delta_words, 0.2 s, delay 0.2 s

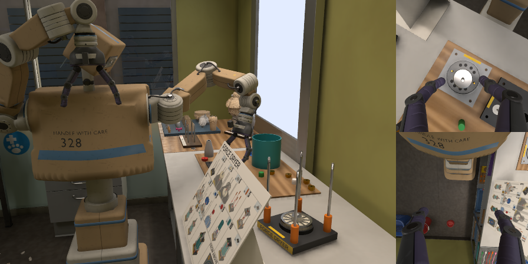R -301 151 933, 0 100 0, 99 0 17, 126, tips 0 -74 146, 0 74 147. L 140 444 1271, -27 93 -25, -66 0 75, 66, tips 0 41 146, 0 -41 146. Base. Camera 576, 0 26 97, 100 2 0

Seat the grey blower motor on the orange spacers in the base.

R right 1 tipaway 0 L right 1 down 50 away 2 cw 1 close 21t500494500i500508500 B500500500
